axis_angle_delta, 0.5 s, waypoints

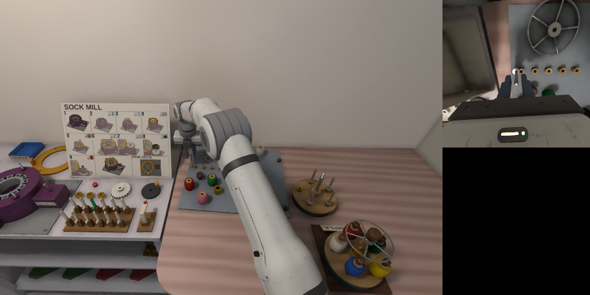R 694 303 78, 0 0 -100, 0 -100 0, 21. Base. Camera 9 152 721, 76 2 -65, 3 -100 0

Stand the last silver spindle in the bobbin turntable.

position: 0.0 0.0 -0.2; rotation: -0.05 0.56 -0.83 0.5; gripper: 0.0
